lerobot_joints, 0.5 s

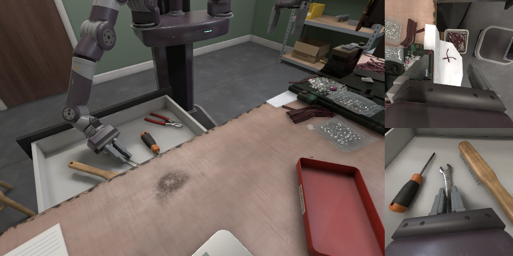R joints 51 75 51 18 -110 -61 -137, 495 -434 19, 67 48 -57, 58 -81 1, 17. L joints 11 18 6 109 28 43 59, 463 195 336, 19 -29 -94, -98 -5 -19, 94. Torso joints 598. Camera 1006 -410 542, -69 31 -65, 43 90 -2
{"right_j1.pos": 50.8, "right_j2.pos": 74.9, "right_j3.pos": 50.6, "right_j4.pos": 17.9, "right_j5.pos": -109.9, "right_j6.pos": -60.6, "right_j7.pos": -137.4, "right_grip.pos": 18, "left_j1.pos": 11.3, "left_j2.pos": 17.6, "left_j3.pos": 6.3, "left_j4.pos": 109.0, "left_j5.pos": 28.4, "left_j6.pos": 42.6, "left_j7.pos": 59.4, "left_grip.pos": 100, "t1.pos": 597.8}

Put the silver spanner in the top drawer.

{"right_j1.pos": 50.8, "right_j2.pos": 74.7, "right_j3.pos": 50.7, "right_j4.pos": 18.0, "right_j5.pos": -109.9, "right_j6.pos": -60.6, "right_j7.pos": -137.3, "right_grip.pos": 62, "left_j1.pos": 11.3, "left_j2.pos": 17.6, "left_j3.pos": 6.3, "left_j4.pos": 109.0, "left_j5.pos": 28.4, "left_j6.pos": 42.6, "left_j7.pos": 59.4, "left_grip.pos": 100, "t1.pos": 597.9}
